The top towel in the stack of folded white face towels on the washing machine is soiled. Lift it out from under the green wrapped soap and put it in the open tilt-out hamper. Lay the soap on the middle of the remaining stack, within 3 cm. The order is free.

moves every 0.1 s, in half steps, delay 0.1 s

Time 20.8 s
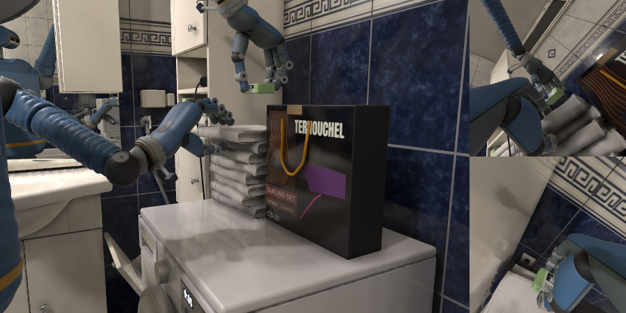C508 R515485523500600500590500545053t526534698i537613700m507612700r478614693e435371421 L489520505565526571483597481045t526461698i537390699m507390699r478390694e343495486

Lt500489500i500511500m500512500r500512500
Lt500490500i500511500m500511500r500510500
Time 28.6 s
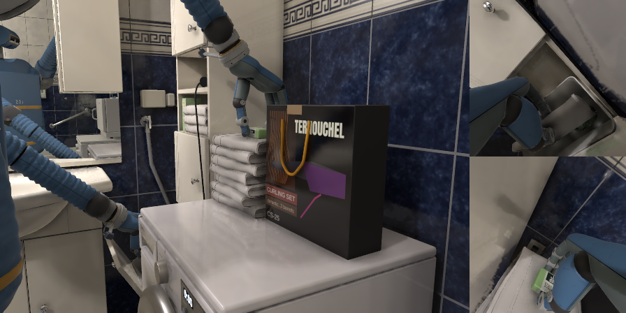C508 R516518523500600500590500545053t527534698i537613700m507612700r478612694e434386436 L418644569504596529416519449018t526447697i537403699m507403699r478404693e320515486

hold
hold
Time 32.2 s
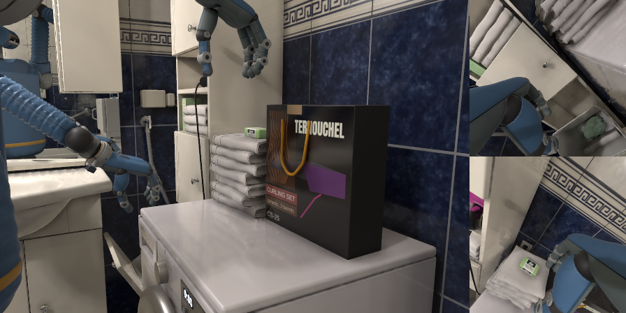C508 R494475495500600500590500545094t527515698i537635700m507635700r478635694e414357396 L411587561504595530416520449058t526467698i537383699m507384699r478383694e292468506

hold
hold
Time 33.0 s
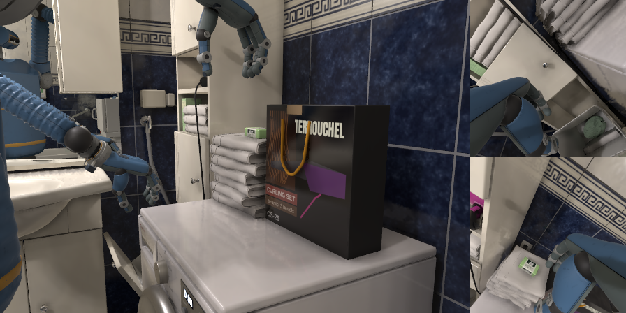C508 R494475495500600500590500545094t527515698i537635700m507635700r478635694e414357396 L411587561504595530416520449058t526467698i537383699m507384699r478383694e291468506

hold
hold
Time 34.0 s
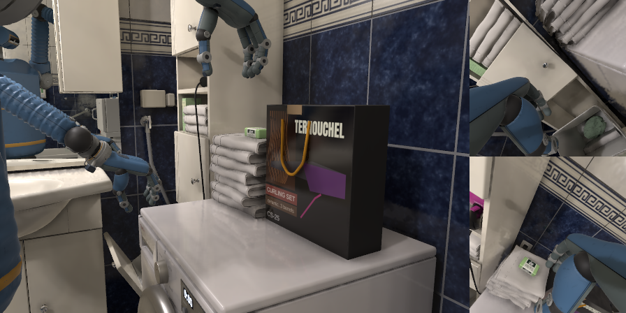C508 R494475495500600500590500545094t527515698i537635700m507635700r478635694e414357396 L411587561504595530416520449058t526467698i537383699m507384699r478383694e291468506

hold
hold
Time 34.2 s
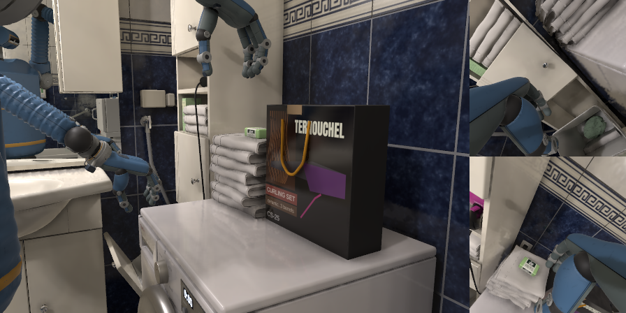C508 R494475495500600500590500545094t527515698i537635700m507635700r478635694e414357396 L411587561504595530416520449058t526467698i537383699m507384699r478383694e291468506

done
